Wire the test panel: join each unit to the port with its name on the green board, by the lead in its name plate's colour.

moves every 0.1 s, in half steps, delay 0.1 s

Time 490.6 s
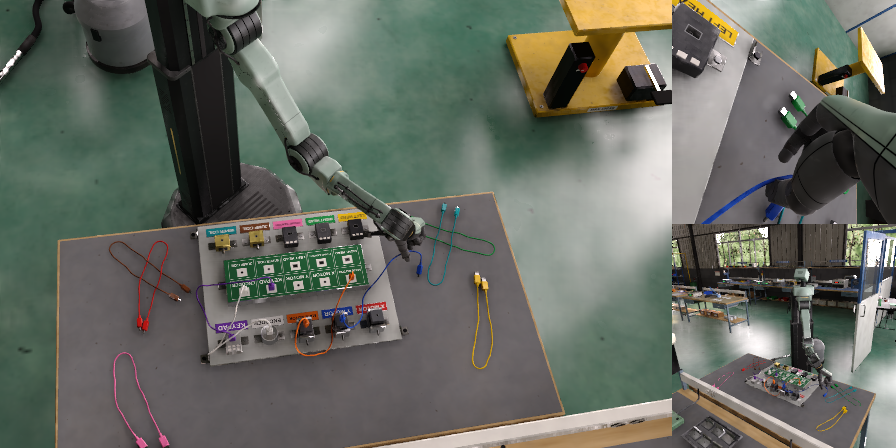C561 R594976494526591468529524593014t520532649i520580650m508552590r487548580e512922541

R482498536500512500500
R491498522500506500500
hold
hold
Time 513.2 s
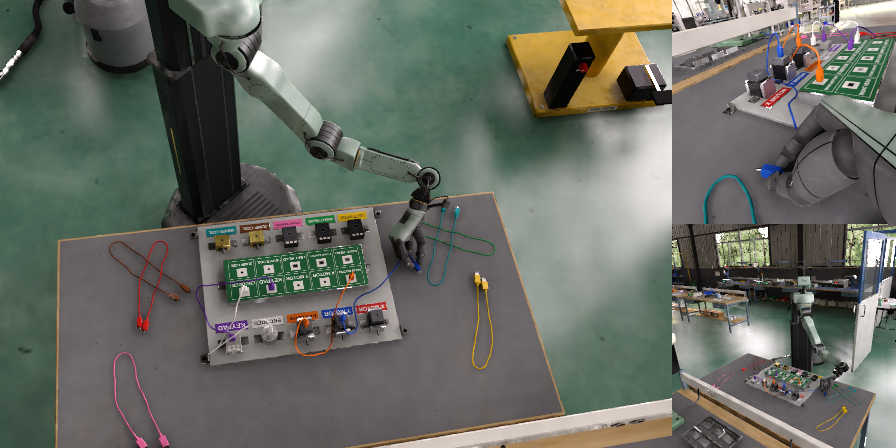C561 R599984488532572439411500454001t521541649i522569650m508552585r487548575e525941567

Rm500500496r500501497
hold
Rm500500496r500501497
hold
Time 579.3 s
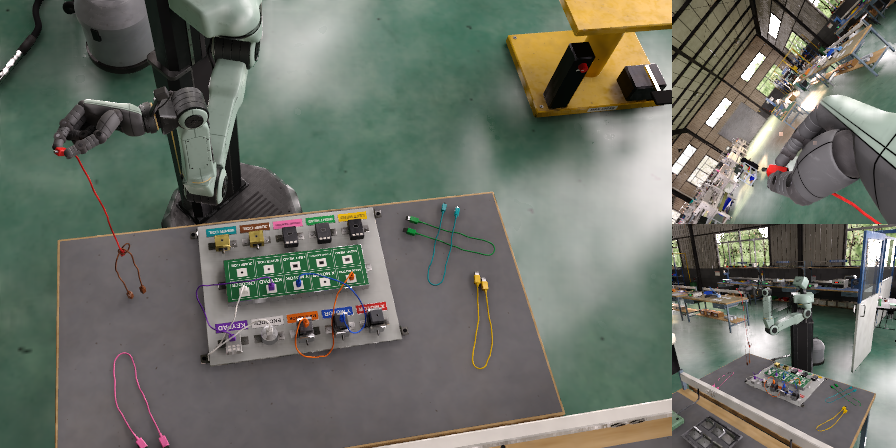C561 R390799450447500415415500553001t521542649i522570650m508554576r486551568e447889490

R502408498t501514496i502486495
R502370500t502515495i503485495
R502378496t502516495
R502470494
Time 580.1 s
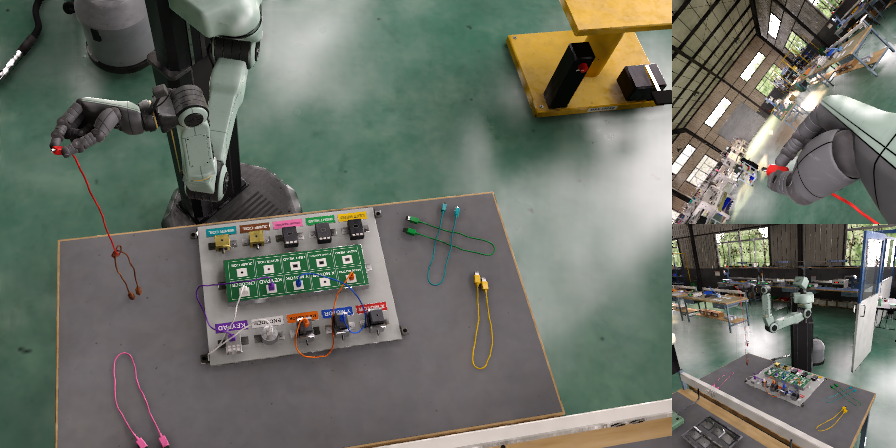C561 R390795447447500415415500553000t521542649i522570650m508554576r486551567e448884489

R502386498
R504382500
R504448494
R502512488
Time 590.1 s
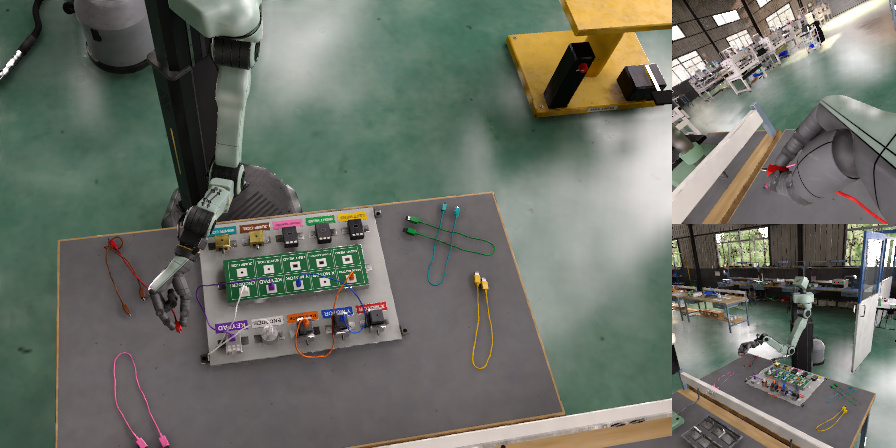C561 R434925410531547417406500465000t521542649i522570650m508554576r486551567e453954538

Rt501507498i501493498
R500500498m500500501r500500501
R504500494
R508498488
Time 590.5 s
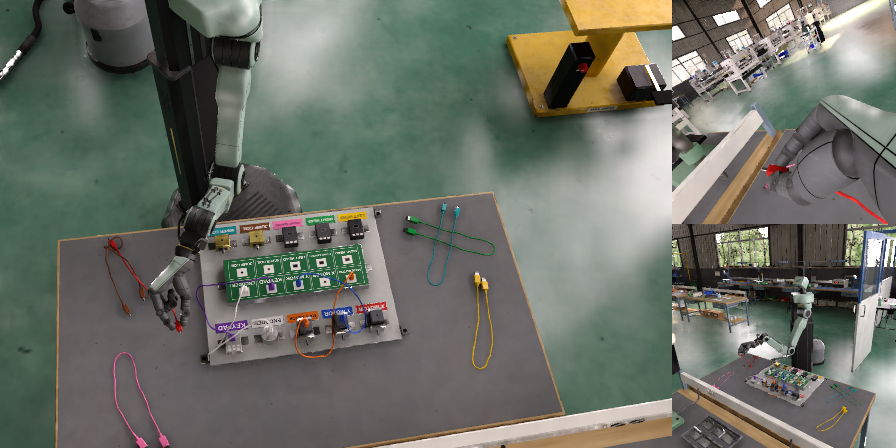C561 R434925410531547417406500465001t521542649i521570650m509554576r486551567e453954537

R515498481
R521500475
R525500469
R527498467
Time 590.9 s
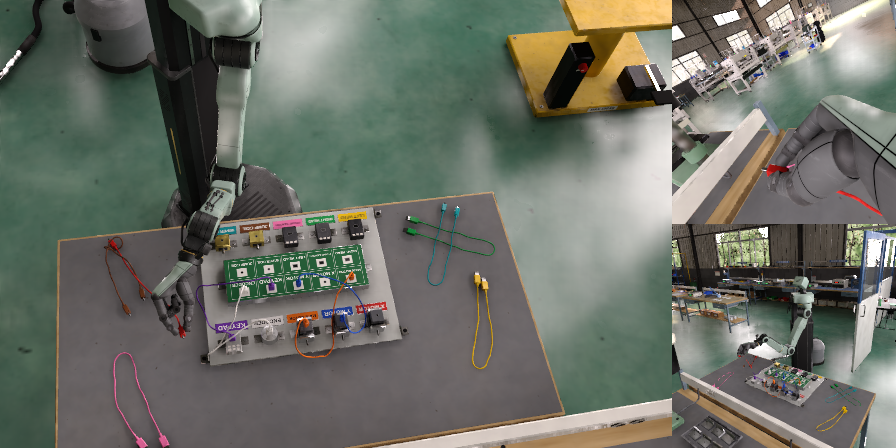C561 R437925405531547417406500465001t521542649i521570650m509554576r486551568e454952535

R525500469
R527500469
R525500469
R523498471
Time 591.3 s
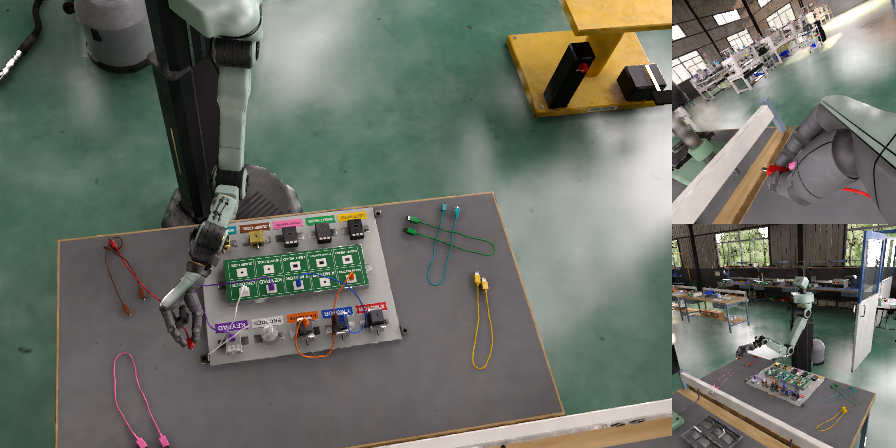C561 R443925398531547417406500465001t521542649i521570650m509554576r486551568e457949530

R517498479
R510498488
R506500496
R502500500
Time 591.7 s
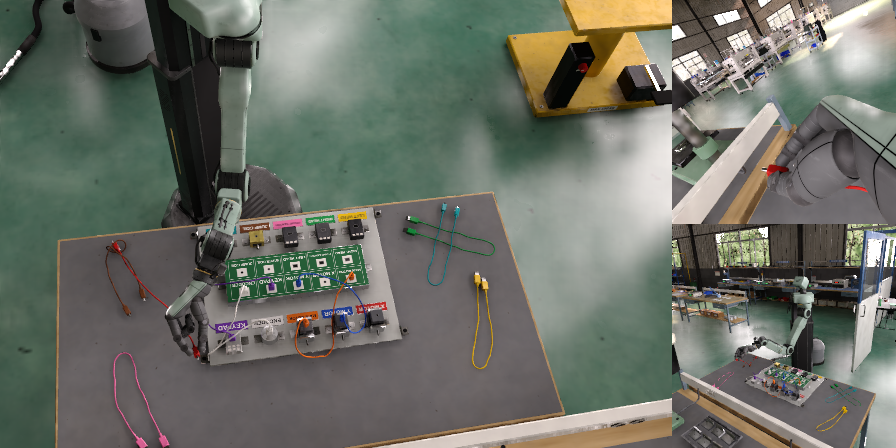C561 R447925393531547417406500465001t521542649i521570650m509554576r486551568e458947526

R500500500
hold
R500498500
R498486502
R496470506
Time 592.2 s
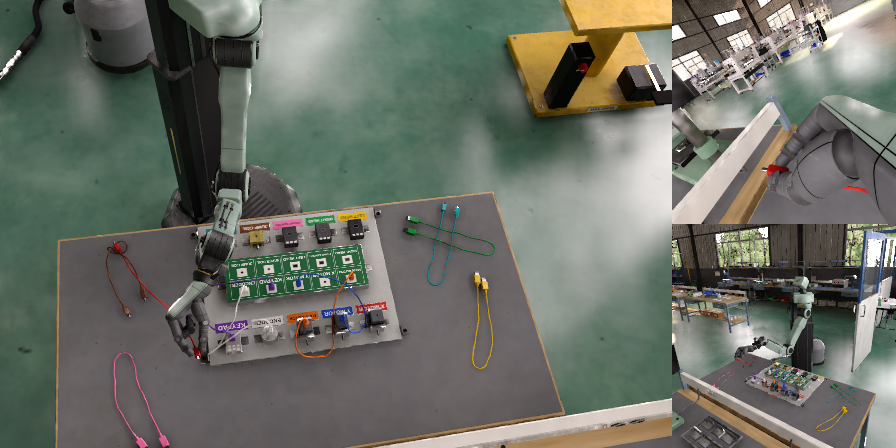C561 R447925393531547417406500465001t521542649i521570650m509554576r486551568e459947526

R494446510
R492428512
R490414512t500508498i501491497
R489412514i501492498
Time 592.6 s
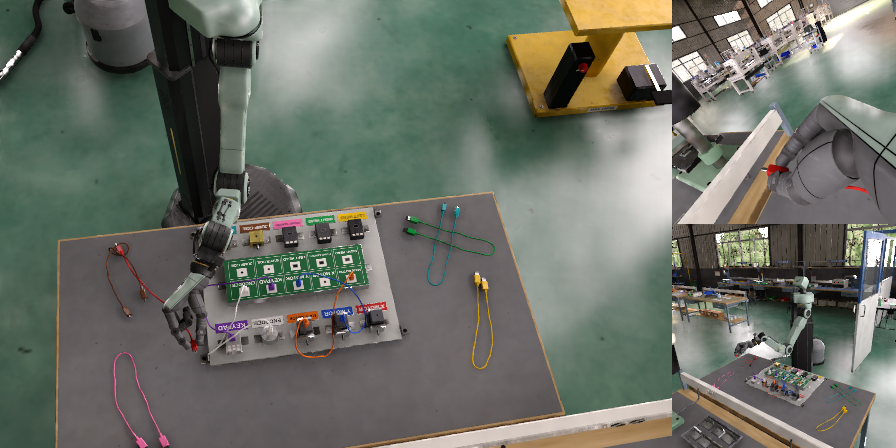C561 R446916394531547417406500465001t521542649i521570650m509554576r486551568e458944523

R489410514
R489412514t501508498
R489414514
R492422512
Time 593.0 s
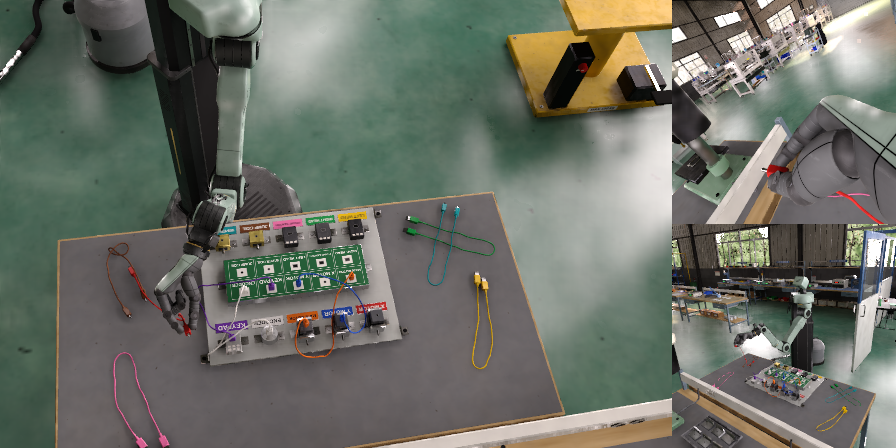C561 R443894398531547417406500465001t521542649i521570650m509554576r486551568e456936514

R494440508
R494462506
R496482502
hold
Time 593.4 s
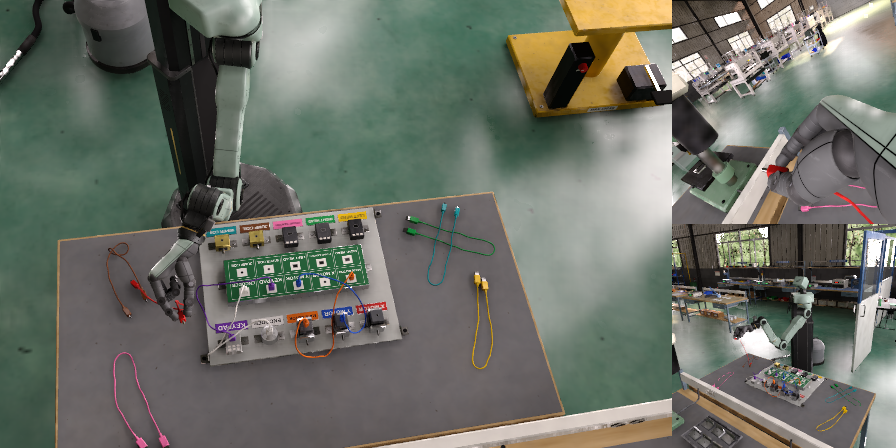C561 R442881400531547417406500465001t521542649i521570650m509554576r486551568e455929508

hold
hold
hold
R500498502
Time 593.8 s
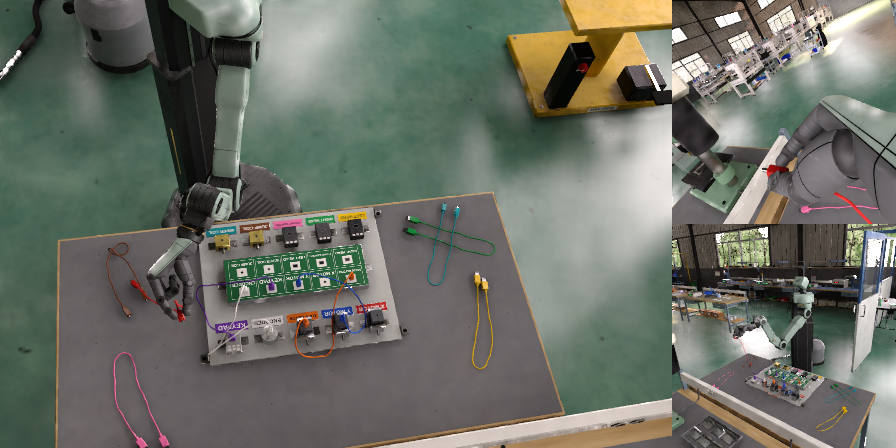C561 R441880400531547417406500465001t521542649i521570650m509554576r486551568e455928508

R494494510498502500500
R485486519496506500500
R473476533492512500500
R462468545490516500500
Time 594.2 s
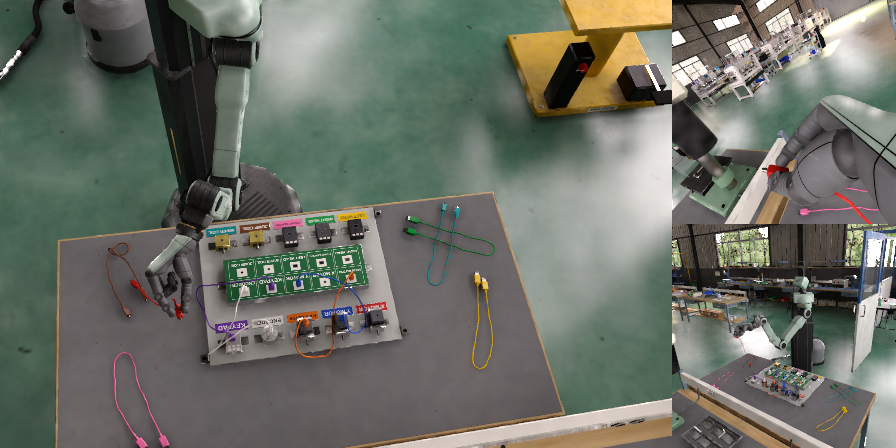C561 R440878402529546416406499467001t521542649i521570650m509554576r486551568e454929508

R456462550488520500500i501491497
R454460552488520500500t502510497i502490496
R454460554488520500500t502512497i502488496
R452460554486520501500t502513496i502488496r500500499
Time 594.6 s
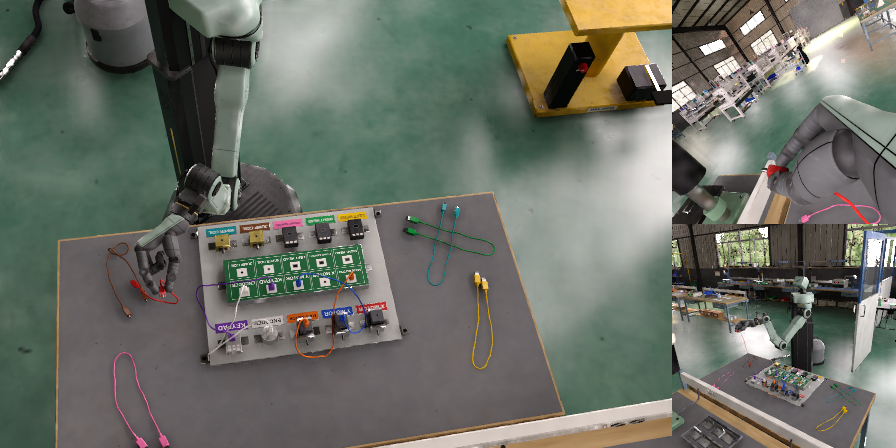C561 R430870412517538409402497480001t521542649i521570650m509554576r486551568e453930510

R452460552486522501500t501515495i502486495m500500499
R454460552488522500500t502516495i503484495
R454460552488520500500
R454460552486520501500
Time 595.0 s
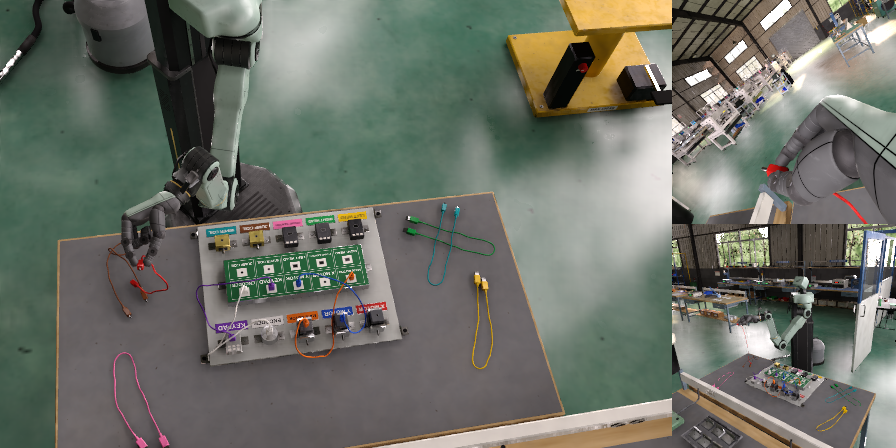C561 R418861424502529404400496497000t521542649i522570650m509554576r486551567e451931510

R454460552486522499500i502484494
R454460550488522500500
R454458550488520502500
R454458550486520501500
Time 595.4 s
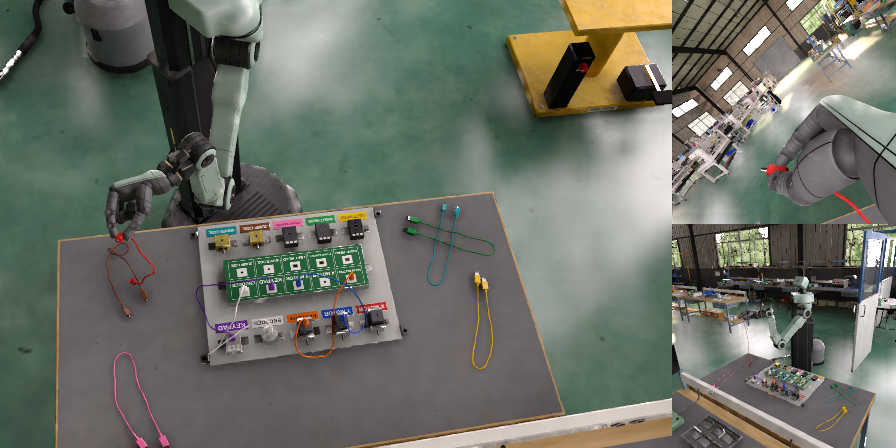C561 R409853434489520403401497511000t521542649i522570650m509554575r486551567e448930510

R454458550486520499500t501511497i501489496
R456456546488520500500t501509498i501491497
R464450539488520500500t501508498i501492498
R473442529490518500500i501493498
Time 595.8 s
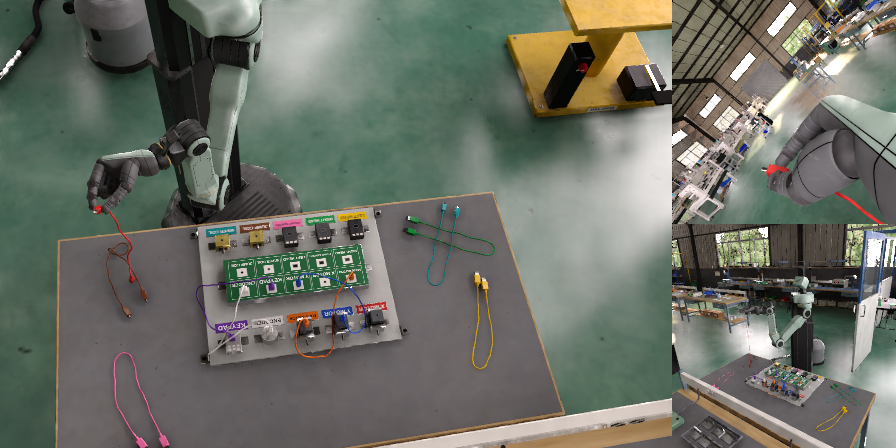C561 R398843446474510404403498526001t521542649i521570650m509554575r486551567e444926508

R485430515494512500500
R494422506496506500500t501508498m500500501r500500501
R500422502
R500428502
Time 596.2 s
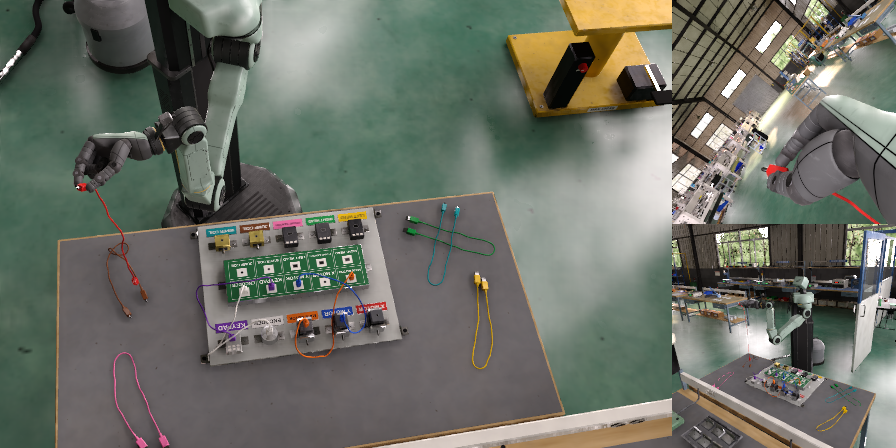C561 R392829451464504407407500536001t521542649i521570650m509554575r486551567e443914500

R500444500
R500464500
R502482500
R502494500
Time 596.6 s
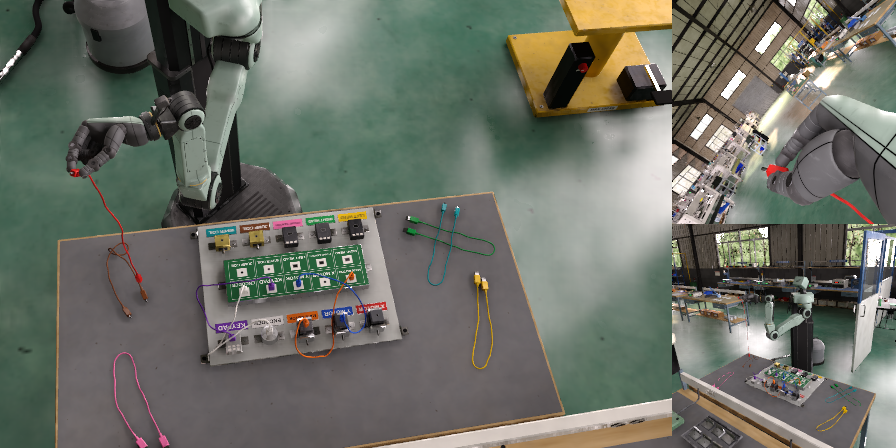C561 R392814451463504407407501537001t521542649i521570650m509554576r486551568e442902495

hold
hold
hold
hold
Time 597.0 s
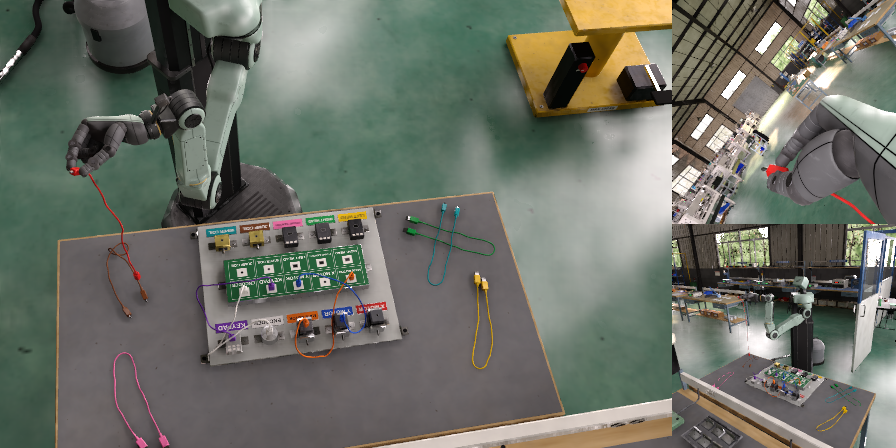C561 R392813451463504407407501537001t521542649i521570650m509554576r486551568e442901494

R506490496502498502500
R514480493504494504500
R525466487506490504500
R537454481508486506500
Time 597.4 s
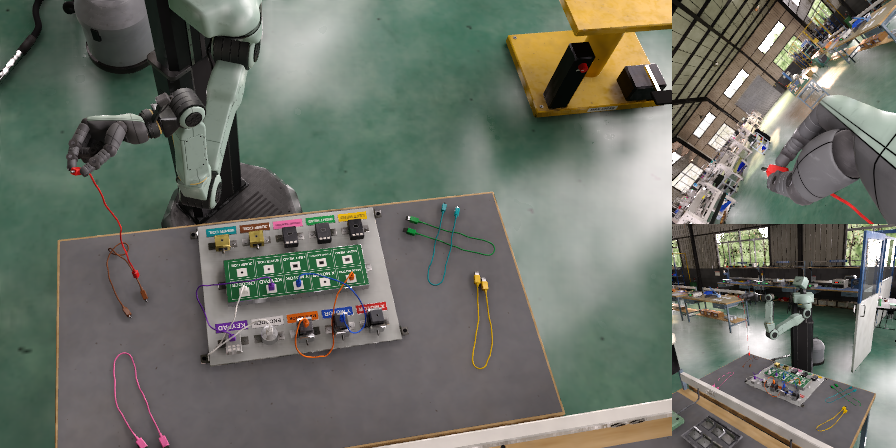C561 R394811450465505406406499535001t521542649i521570650m509554576r486551568e442899494

R547446480508484506500
R553444480508482508500
R559442482508482508500
R565444486510482508500t501509497i502491497
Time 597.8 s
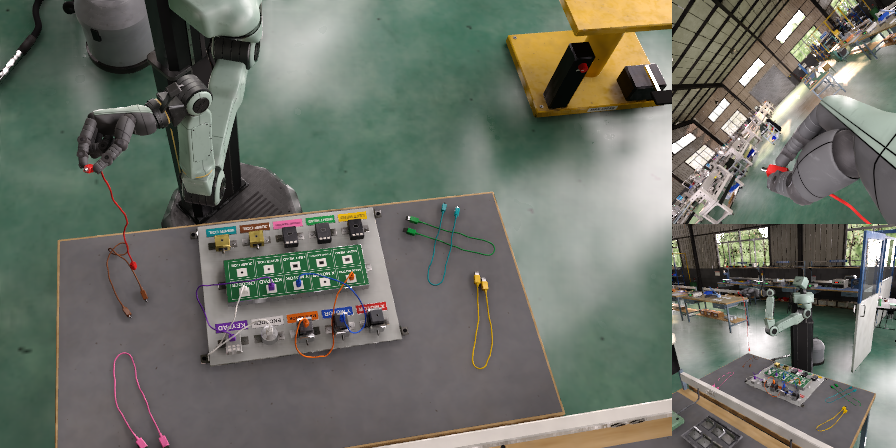C561 R404800445476509403403492523001t521542649i521570650m509554576r486551568e446888490

R570450491510482508500t501508498i501492498
R574460493508482508500
R580476495506482508500
R586488497506480508500t501509497i502491496
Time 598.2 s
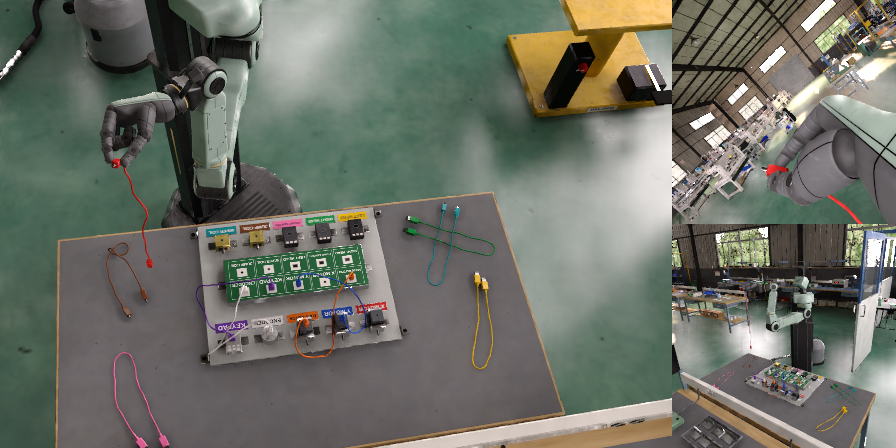C561 R420790443489515402402485509001t521542649i521570651m509554576r486551568e455875487

R592494502508480508500t500508498i501492497r500500499
R598496506508482510500t501508498
R604498508506482510500i501493498
R606500508506482508500r500500501
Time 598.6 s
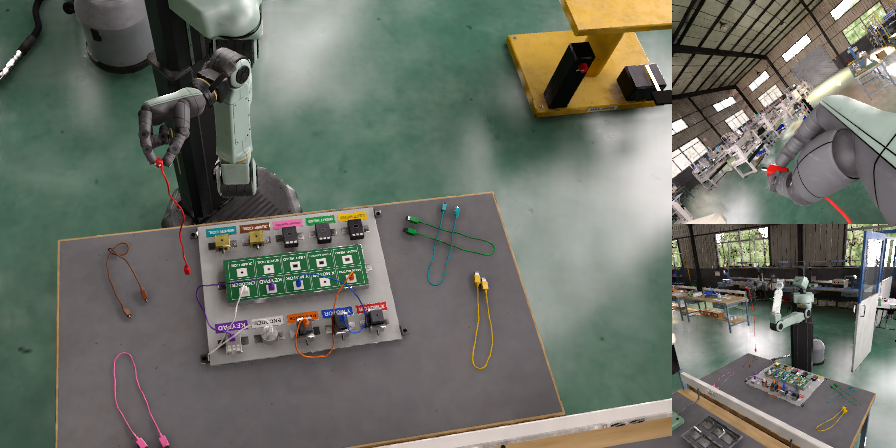C561 R441788443501520402403477494001t521542649i521570650m509554576r486551567e470872487

R608500508506482508500
R608498510506480508500
R608498508506480508500
R610498506506482508500
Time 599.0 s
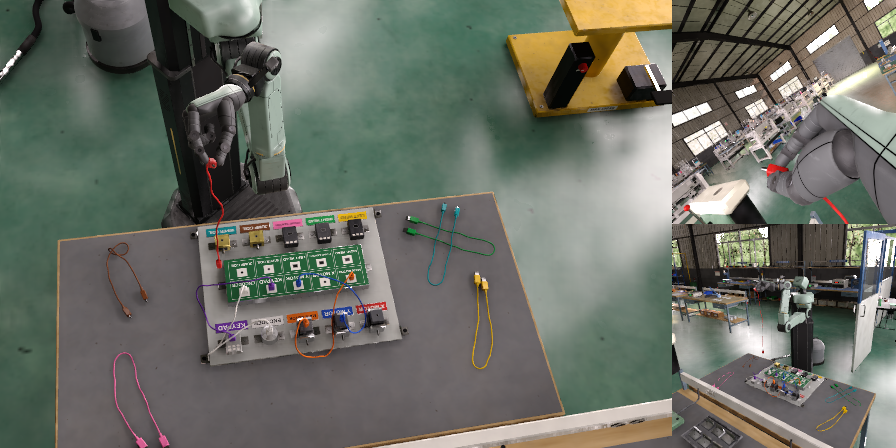C561 R465788445514525404406472480001t521542649i521570650m509554576r486551568e490871491

R612498504506482508500
R612498502506480508500
R612498500504480510500t500509497i501491497
R610498498504480510500t501511497i502489497r500500499
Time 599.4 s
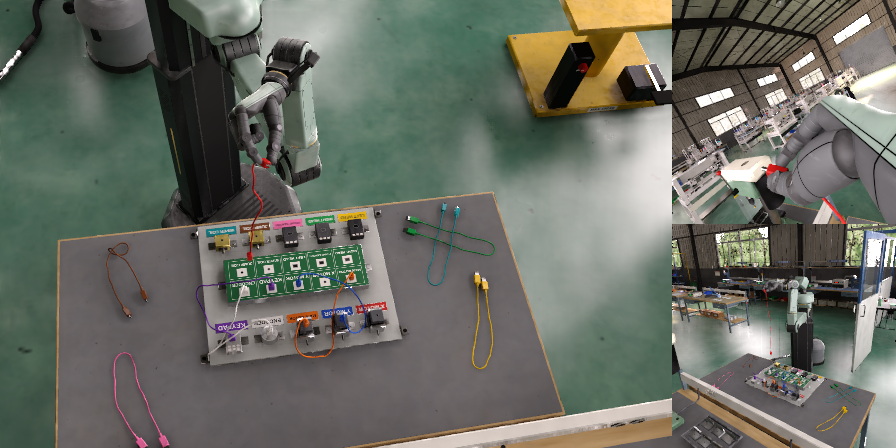C561 R491788446525530408412467465001t521542649i521570650m509554576r486551568e508870498

R612500494504480508500t501512496i502488496
R614498494504480508500t501514496i502486496
R614502492504480508500t501515495i502485495m500500499
R614504490502480508500t502516495i503484494
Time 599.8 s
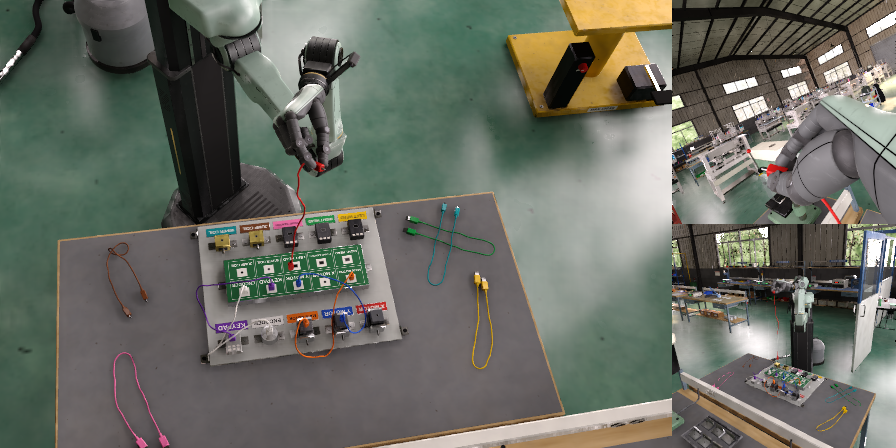C561 R517788445536535414421462452001t521542649i521570650m509554576r486551567e521869507

R615512486502480508500
R615522484502480508500
R615532484502480508500
R615540484502480508500
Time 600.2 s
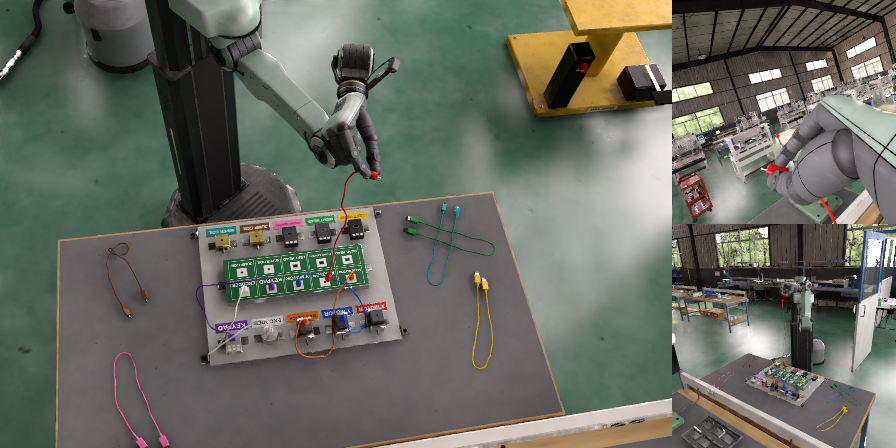C561 R543791443546540420432458440000t521542649i522569650m509554576r486551567e529870514

R615546486502480506500
R615548486502480506500
R613548488500480508500
R608548490500480508500
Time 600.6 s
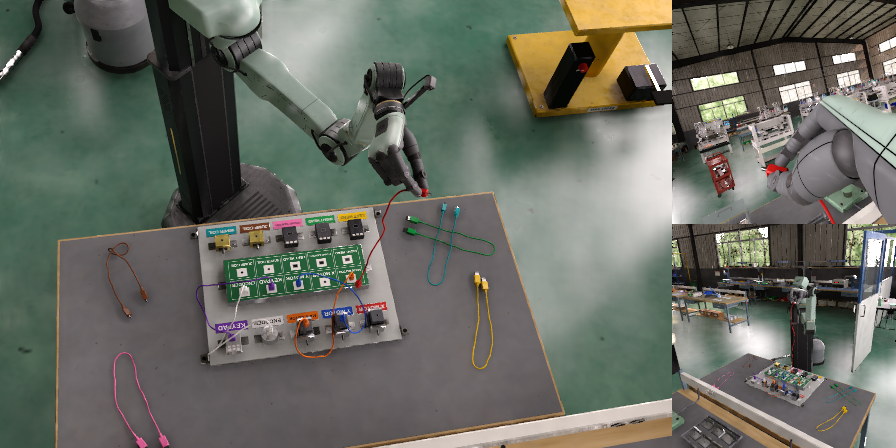C561 R570801440554544429444456430000t521542649i522569650m509554576r486551567e534875519

R606550494502480506500
R602552498500480506500
R598558502500480506500
R592562504500480506500
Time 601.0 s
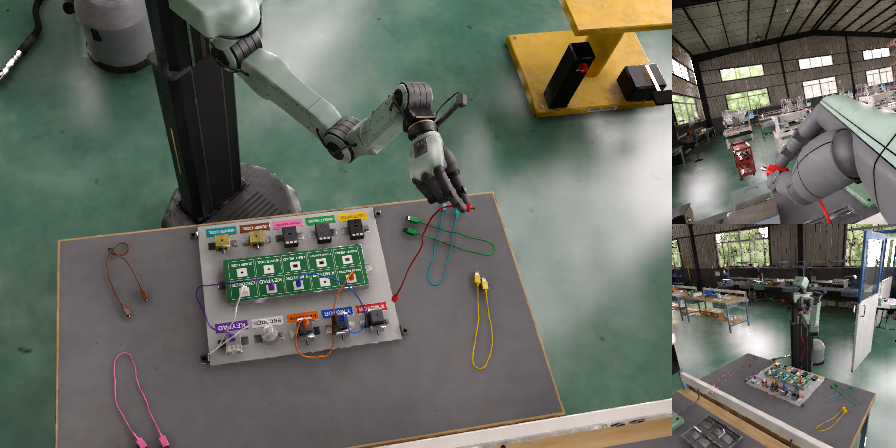C561 R594813439561548438458453422000t521542649i522569650m509554576r486551567e538878524

R586564505500482508500
R582566509500482508500
R575568515500480506500
R569568517500480506500
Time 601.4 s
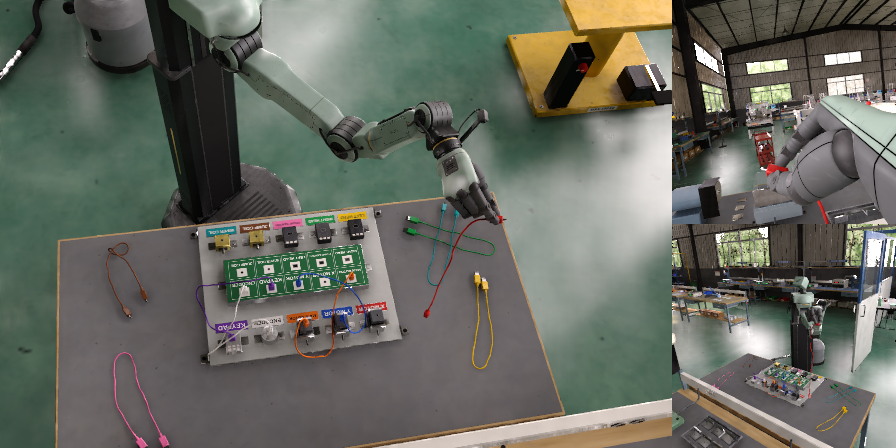C561 R615827441566553447472451417000t521542649i522569650m509554576r486551567e540883528

R565564521500480506500
R559560522500480506500
R547552522500482504500
R537544519500486504500
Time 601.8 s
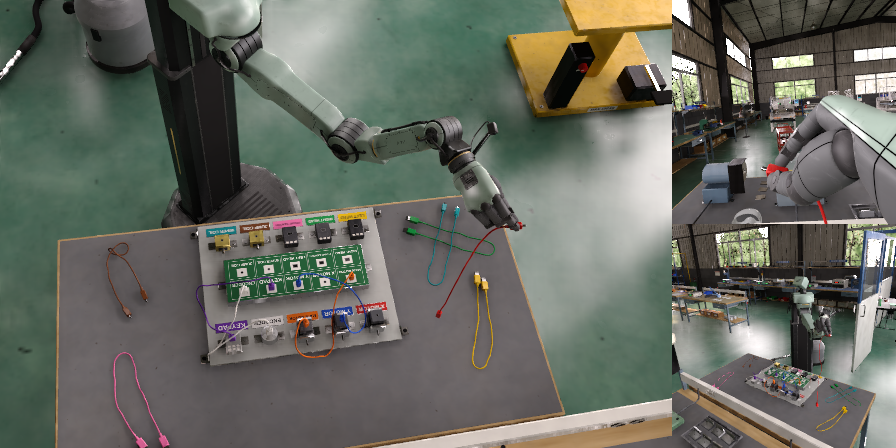C561 R630842446571556457488450414000t521542649i522569650m509554576r486551567e541889531

R520526513t501514496i502487496
Rt501509497i501492497
Rt500508498i500493498
Rm500500501
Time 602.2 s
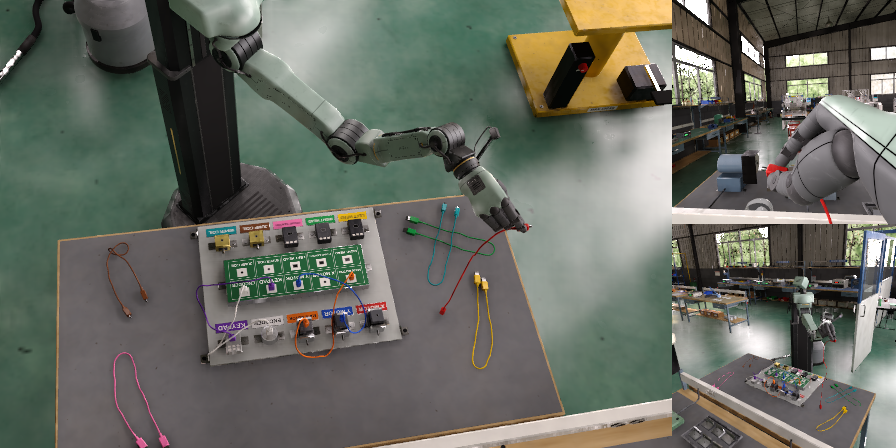C561 R635848449572557462494450414001t521542649i522570650m509554576r486551567e541892532

Rt501508498r500500501
hold
R502502500
R504514502500498500500
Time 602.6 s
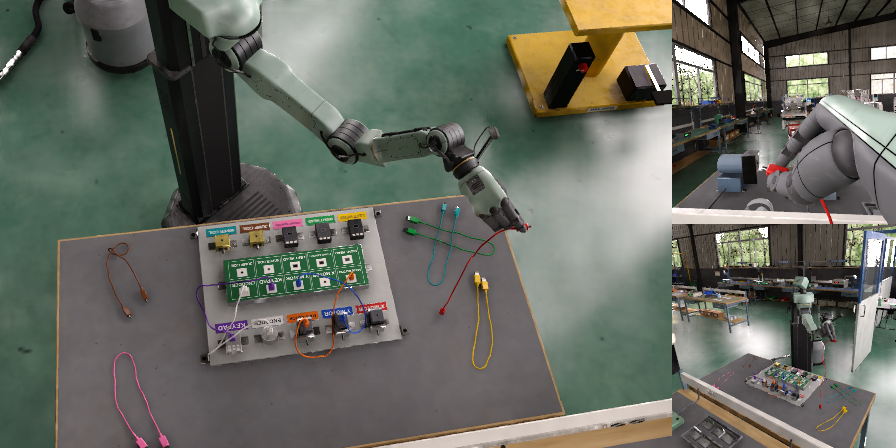C561 R635848449572557462494450414001t521542649i521570650m509554576r486551568e541892532

R504530504500496502500
R500540502498498506500
R494548502495500514500
R486564505493498528500
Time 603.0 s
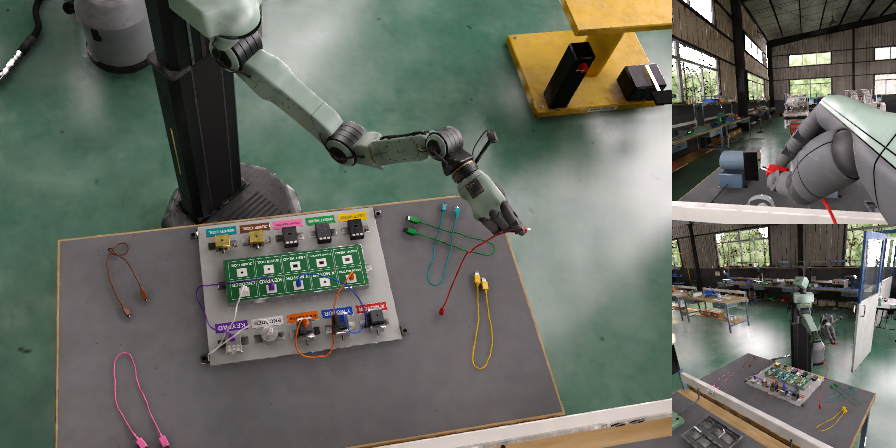C561 R636854449572559462496449414001t521542649i521570650m509554576r486551568e540896533

R478578507488496540500
R468582509486494550500
R458582510486494555500
R448576512486496555500i501491497
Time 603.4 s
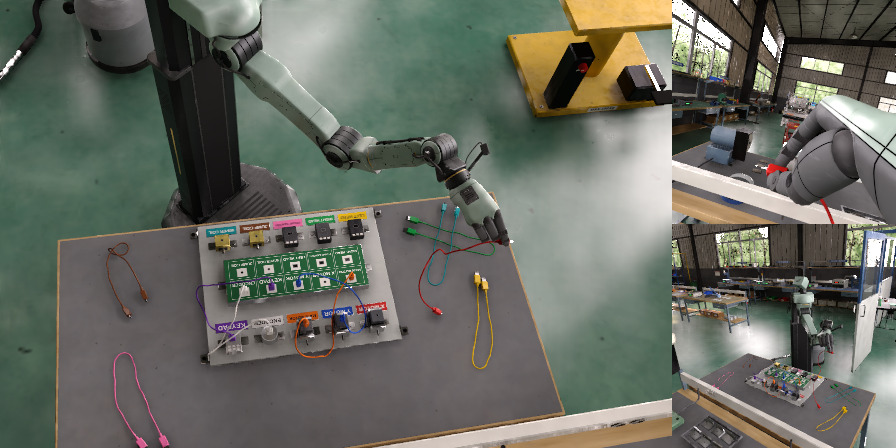C561 R630871451554573458514444419001t521542649i521570650m509554576r486551568e537904534

R441570514484496555500t501510497i502490497
R437568514484496557500t501511496i502488496r500500499
R433568513486496557500t501513496i502487496
R429566515486494557500t501514496i502485495m500500499
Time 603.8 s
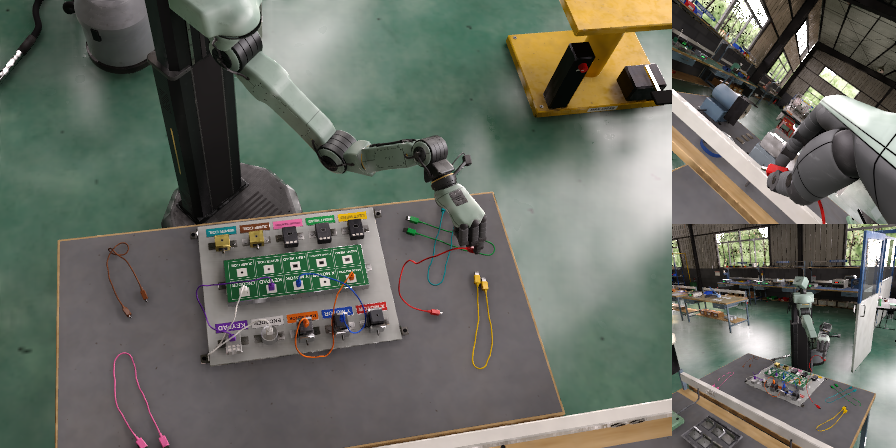C561 R616888453521584450541446427001t522542649i522570650m509554576r486551568e534914538

R427564515484496557500t501516495i503484494
R427566515484496555500
R427566515486496555500
R427566515486496557500
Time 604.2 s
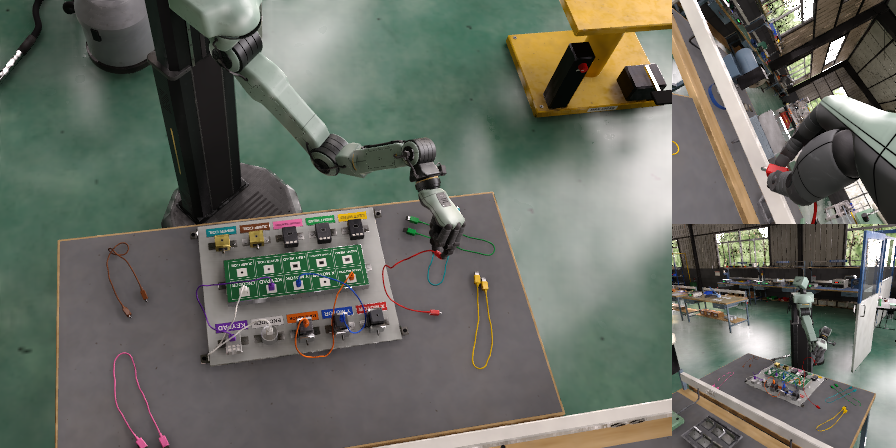C561 R598903456488579439565460435000t522542649i522569650m509554576r486551567e529926543

R425568515484496557500
R425568515484496555500
R423568515486494554500
R415566515492488542500
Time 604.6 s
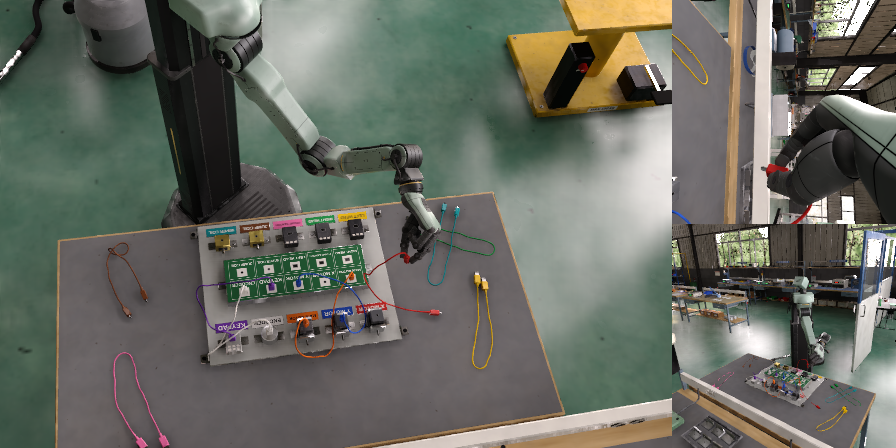C561 R580917459461559430580483442000t522542649i522569650m509554575r486551567e520939551

R409564515499480528500
R407556512508470512500
R409550513514466503500
R413548513516466497500
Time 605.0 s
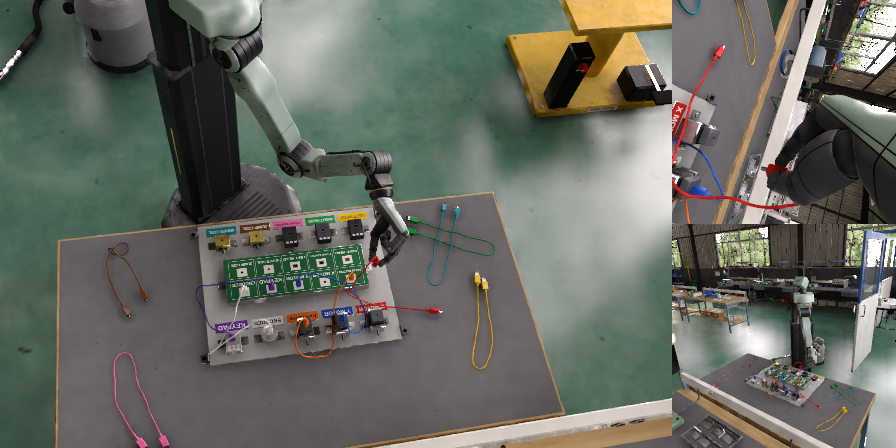C561 R561930462461549422590501456000t522542649i522569650m509554575r486551567e502953557

R422548511518466495500
R428548509518468495500
R434554507518468497500
R438560508518468497500
